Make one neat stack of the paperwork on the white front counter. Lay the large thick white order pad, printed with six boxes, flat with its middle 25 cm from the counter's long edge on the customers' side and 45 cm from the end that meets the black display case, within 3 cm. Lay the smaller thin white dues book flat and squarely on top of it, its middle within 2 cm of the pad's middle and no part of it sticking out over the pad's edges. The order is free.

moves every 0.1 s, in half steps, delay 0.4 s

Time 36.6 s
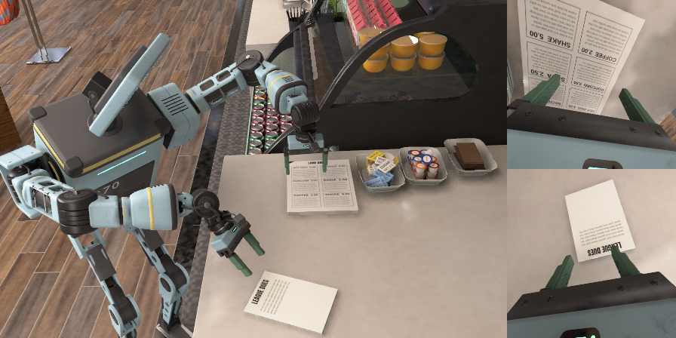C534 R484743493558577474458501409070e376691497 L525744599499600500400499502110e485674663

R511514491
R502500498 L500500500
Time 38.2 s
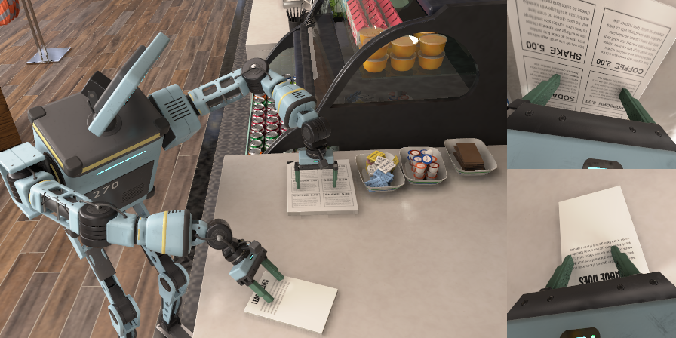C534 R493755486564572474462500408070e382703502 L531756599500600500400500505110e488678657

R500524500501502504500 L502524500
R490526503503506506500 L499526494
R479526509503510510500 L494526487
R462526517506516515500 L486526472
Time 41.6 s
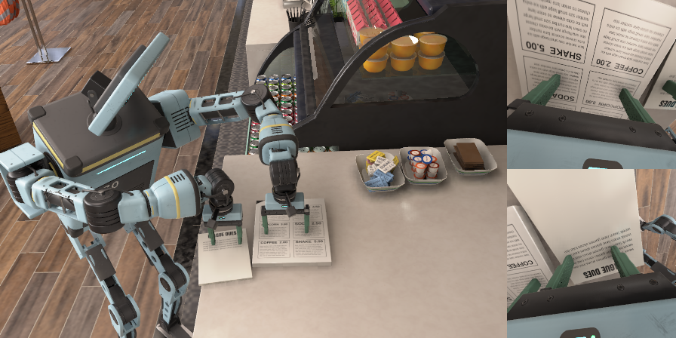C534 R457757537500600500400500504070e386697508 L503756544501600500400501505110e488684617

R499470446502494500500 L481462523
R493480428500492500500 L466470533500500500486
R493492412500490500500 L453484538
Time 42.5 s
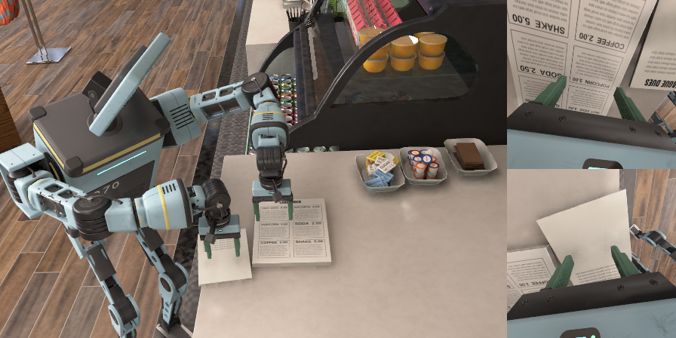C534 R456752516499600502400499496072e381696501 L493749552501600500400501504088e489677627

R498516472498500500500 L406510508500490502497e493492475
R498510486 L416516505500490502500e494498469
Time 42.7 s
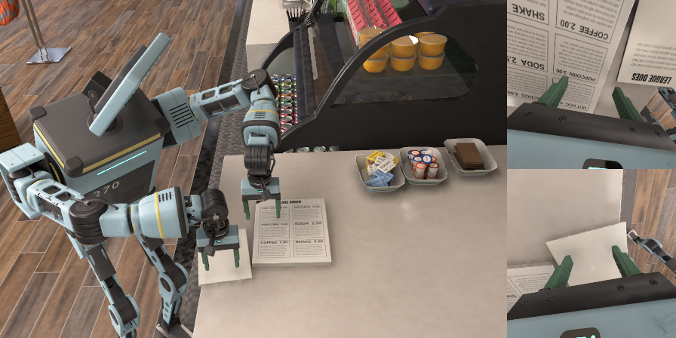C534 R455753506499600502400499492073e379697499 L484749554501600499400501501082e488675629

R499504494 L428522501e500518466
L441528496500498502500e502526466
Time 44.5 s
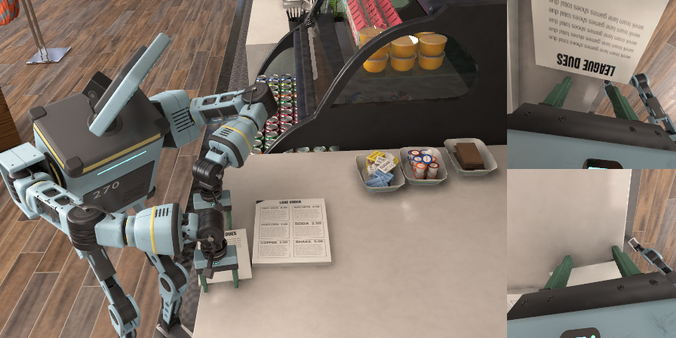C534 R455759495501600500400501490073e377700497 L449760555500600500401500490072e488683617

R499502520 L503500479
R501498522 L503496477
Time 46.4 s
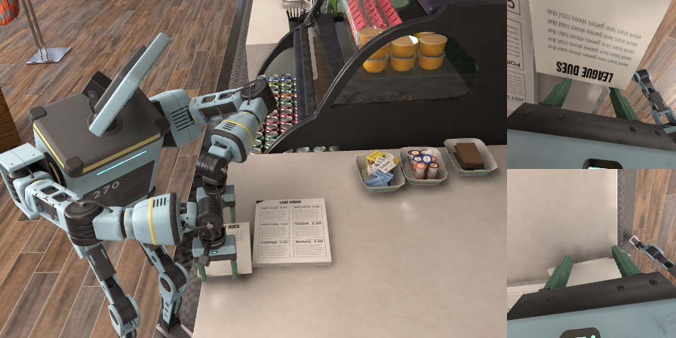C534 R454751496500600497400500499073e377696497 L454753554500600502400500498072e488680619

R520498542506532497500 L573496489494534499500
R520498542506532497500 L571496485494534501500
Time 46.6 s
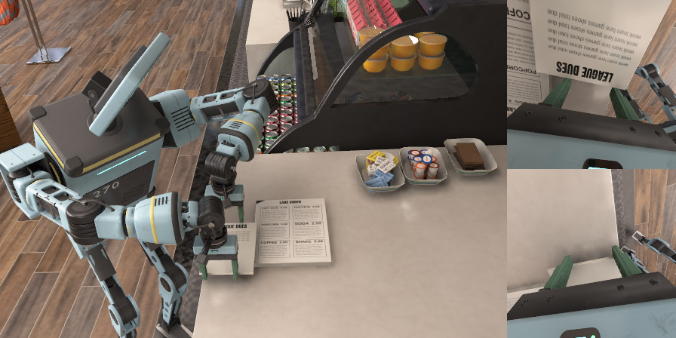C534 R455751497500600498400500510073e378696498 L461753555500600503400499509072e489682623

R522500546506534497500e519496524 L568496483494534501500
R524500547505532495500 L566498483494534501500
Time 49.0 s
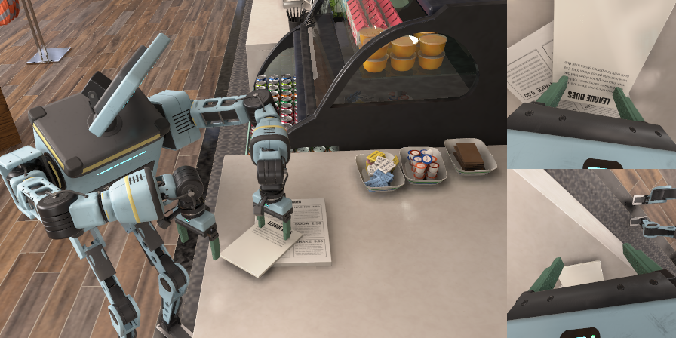C534 R442732506501600500423501564110e367683490 L494752539500600501424500564084e489687615

L500502500
L500510500
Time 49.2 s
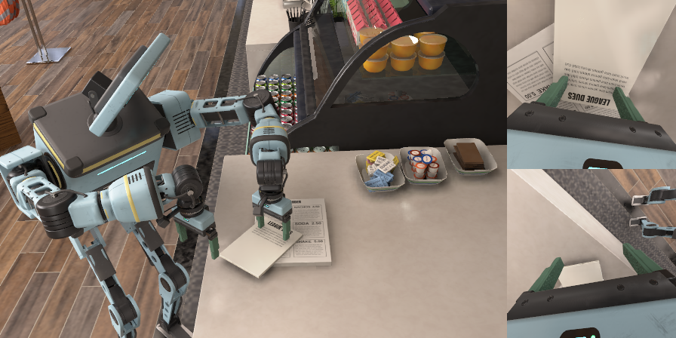C534 R442732506500600500423500564110e367683490 L494752539500600500424500564084e489687615

L500514500
L500516500
L502512502500496500500
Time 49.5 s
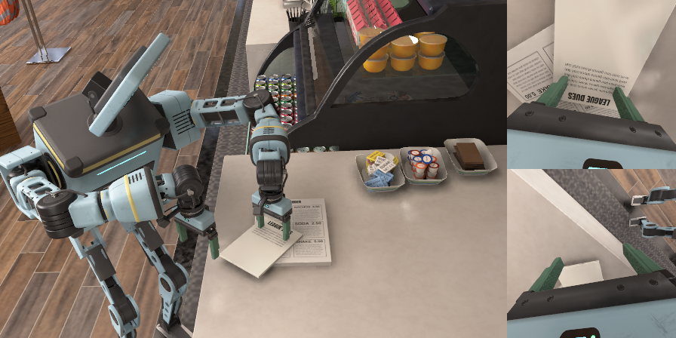C534 R442732506500600500423500564110e367683490 L494752539500600500424500564084e489687615

L505510509500492502500
L510510517500488500500
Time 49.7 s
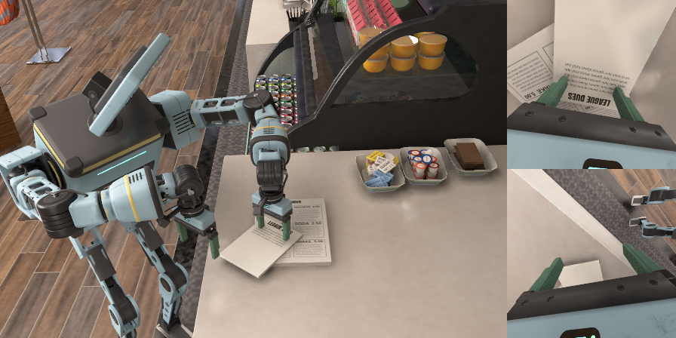C534 R442732506500600500423500564110e367683490 L494753539500600500423500564084e489688615

L518510528500480500500
L520510534500476500500
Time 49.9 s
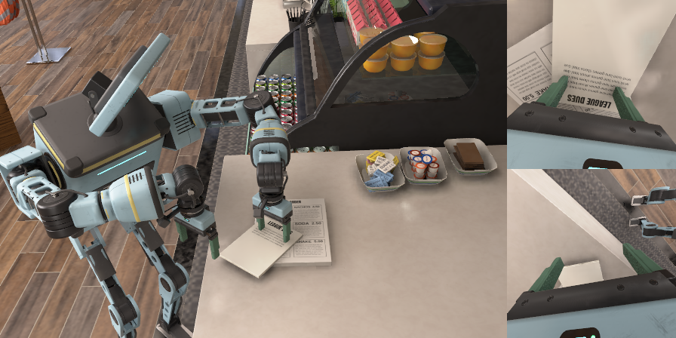C534 R442732506500600500423500564110e367683490 L494754539500600500423500564084e489688615

L523510537500472500500
L525510537502470500500
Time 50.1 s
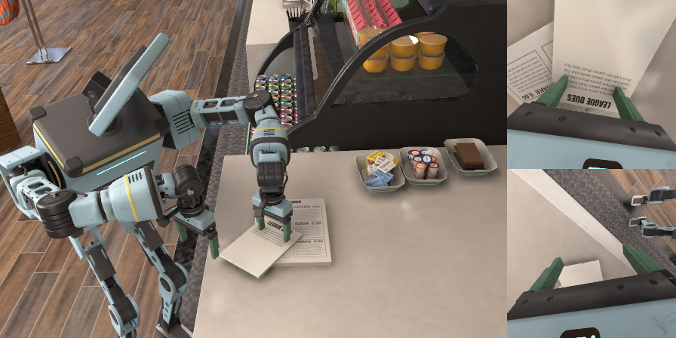C534 R442732506500600500423500564110e367683490 L494754540500600500422500562084e489688616

L525510537502468500500
L525510539502468502500
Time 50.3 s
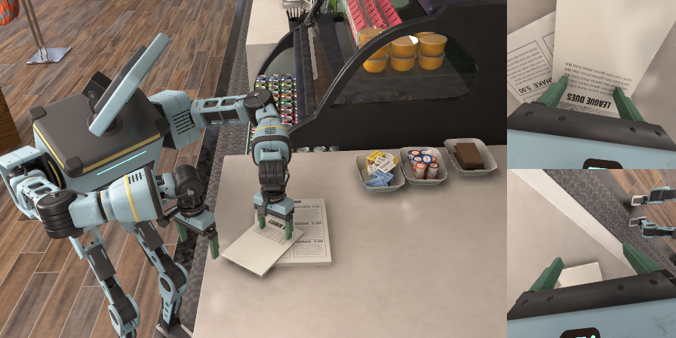C534 R442732506500600500423500564110e367683490 L496754542500600500418500557084e490688618

L523510539500468502500
L523510537500468502500
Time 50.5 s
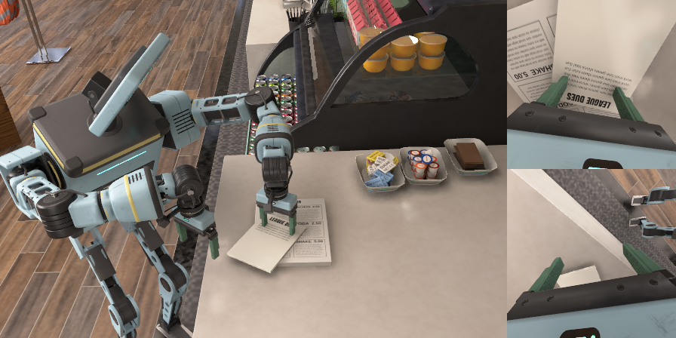C534 R442732506500600500423500564110e367683490 L498754546500600499412500548084e490687622

L523510537502468502500e504508532
L520510534502470502500e504508528
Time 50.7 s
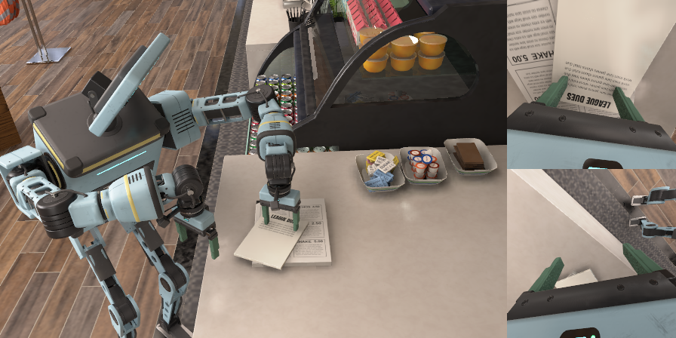C534 R442732506500600500423500564110e367683490 L500754549500600500407500538084e491687625

L518510528502474502500e503506520
L513510523502480502500e502508516
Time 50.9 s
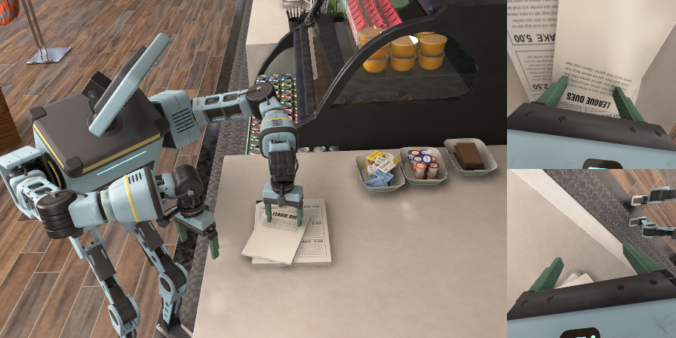C534 R442732506500600500423500564110e367683490 L503754553500600499404500527084e492687629

L510510519502486502500e502506512
L505508511500492502500
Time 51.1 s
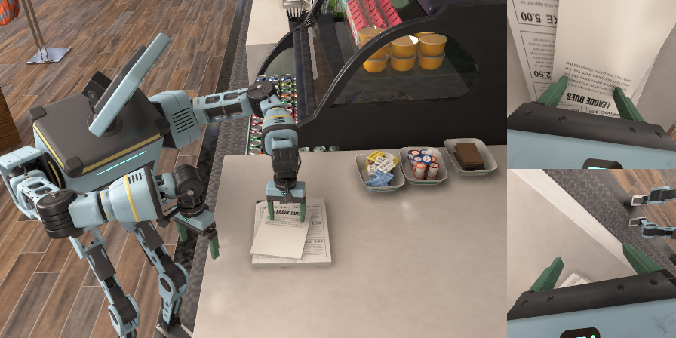C534 R442732506500600500423500564110e367683490 L506754557500600499401500513084e492688633

L503506506
L501506504502498502500
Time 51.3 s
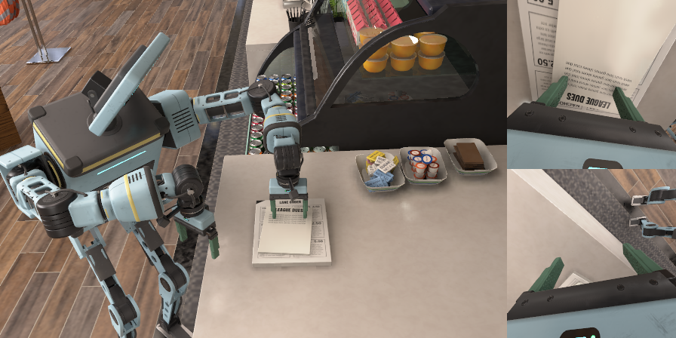C534 R442732506500600500423500564110e367683490 L507754559500600499400500506084e492687634

hold
hold
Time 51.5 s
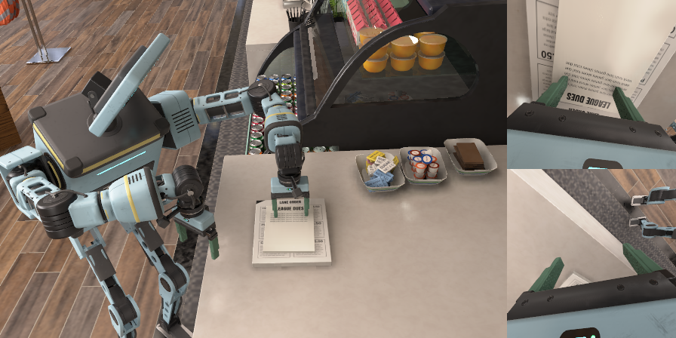C534 R442732506500600500423500564110e367683490 L508754561500600499400500501084e492688636

L497478506500498500500
L491450511500500500507
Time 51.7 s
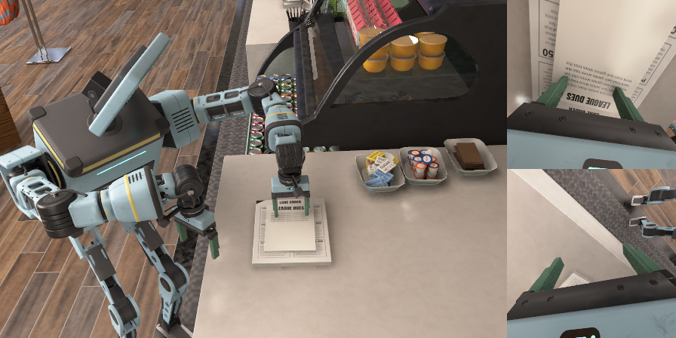C534 R442732506500600500423500564110e367683490 L508754561500600499400500500084e492688636

L482432518
L471432528500500500516
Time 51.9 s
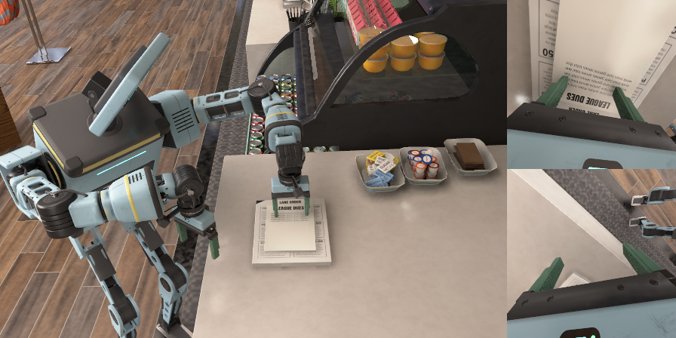C534 R442732506500600500423500564110e367683490 L508754561500600499400500500084e492688636

L465428539
L457426546500500500509e492484547
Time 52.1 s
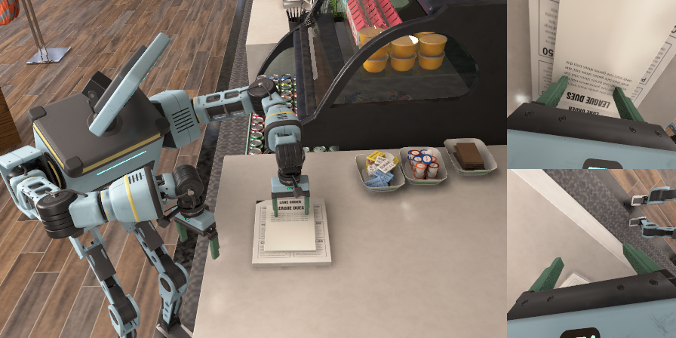C534 R442732506500600500423500564110e367683490 L508752562501600500400501499084e492687637

L454426550
L458432548
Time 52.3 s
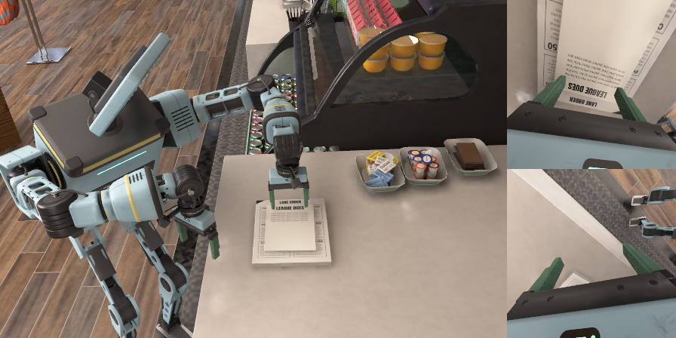C534 R442732506500600500423500564110e367683490 L506745563501600499400501500091e491684639

L474456530
L489484509
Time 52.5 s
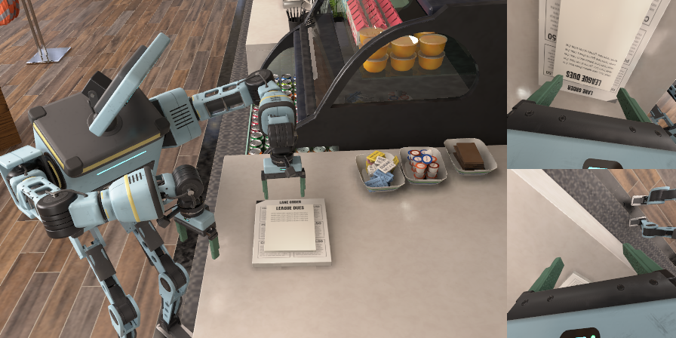C534 R442732506500600500423500564110e367683490 L502737567501600499400501499101e491681644

hold
hold
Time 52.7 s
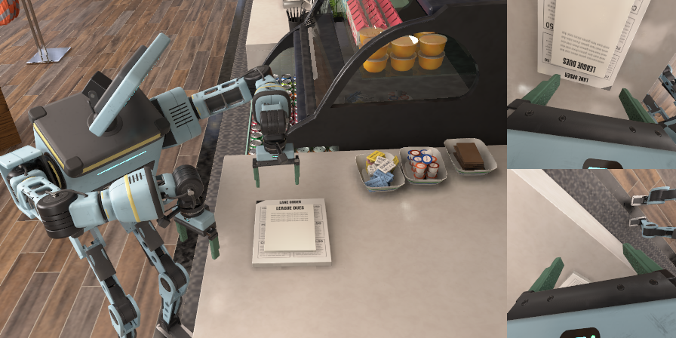C534 R442732506500600500423500564110e367683490 L497729573501600499400501499110e490680650

hold
hold
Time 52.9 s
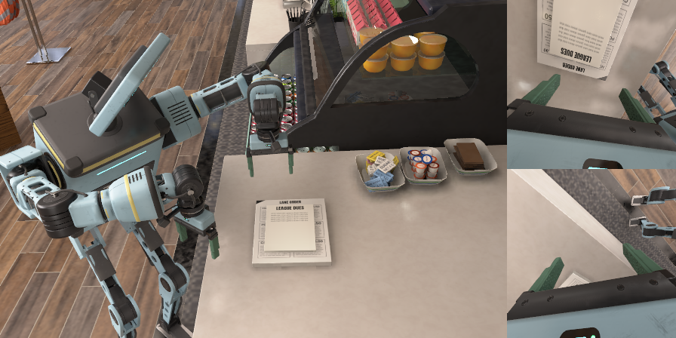C534 R442732506500600500423500564110e367683490 L494724576501600498400501499110e489678653

hold
hold
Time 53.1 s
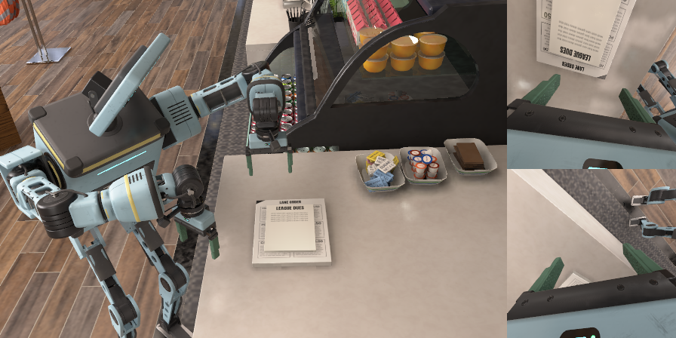C534 R442732506500600500423500564110e367683490 L494724576501600499400501499110e489678653

hold
hold
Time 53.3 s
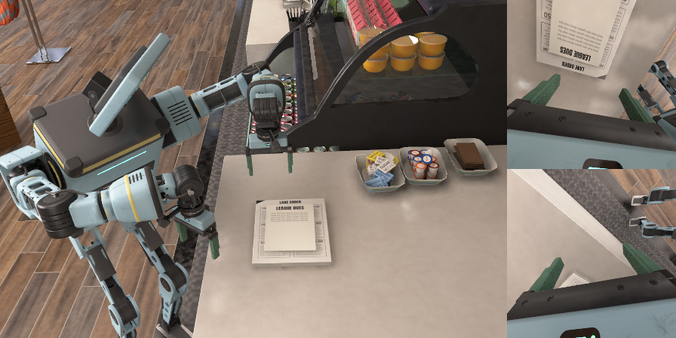C534 R442732506500600500423500564110e367683490 L494723576501600499400501499110e489678653

hold
hold
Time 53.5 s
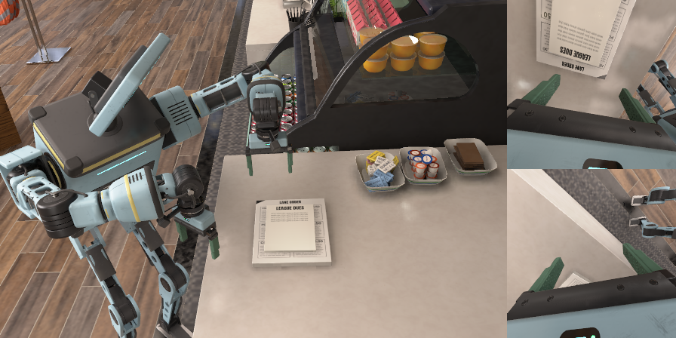C534 R442732506500600500423500564110e367683490 L494724576501600499400501499110e489678653

hold
hold
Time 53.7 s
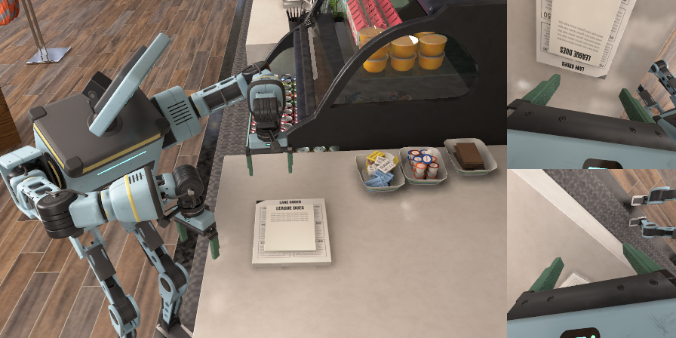C534 R442732506500600500423500564110e367683490 L494724576501600499400501499110e489678653

hold
hold
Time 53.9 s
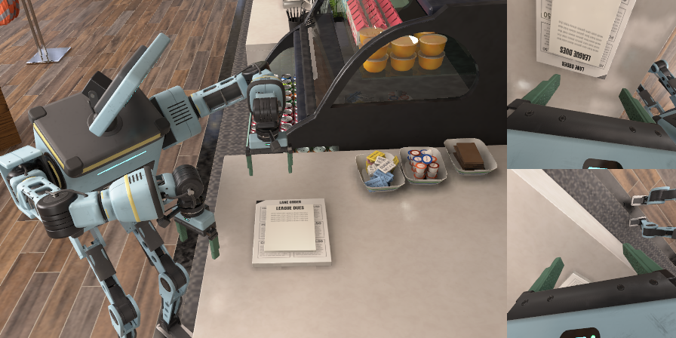C534 R442732506500600500423500564110e367683490 L494724576501600499400501499110e489678653

done
